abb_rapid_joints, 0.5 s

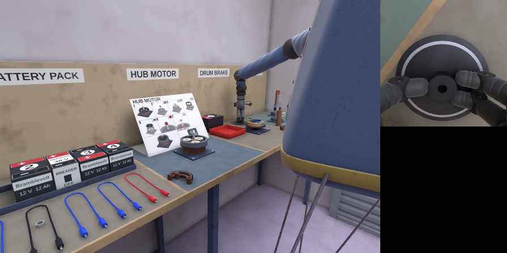R joints 94 68 -122 55 -67 16 -35, 679 -931 8, 0 0 -100, -42 91 0, 31, tips 0 -31 159, 15 25 160, -15 21 160. Torso joints 715. Base. Camera 89 565 386, 56 -79 -25, -82 -58 -2
MoveAbsJ [93.9,68.3,-121.7,55.0,-66.6,16.5,-34.8], vmax, fine, tool0;
g_MoveTo 31.3;
Set_thumb [0.0,-31.1,158.6];
Set_index [15.2,24.7,159.8];
Set_middle [-15.2,20.7,160.3];
Set_torso [715.4];
Set_base [0.0,0.0,0.0];

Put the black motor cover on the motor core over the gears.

MoveAbsJ [95.0,68.8,-121.5,55.6,-67.7,15.9,-35.0], vmax, fine, tool0;
g_MoveTo 12.5;
Set_thumb [0.0,-22.4,156.8];
Set_index [15.2,18.1,158.8];
Set_middle [-15.2,14.9,158.2];
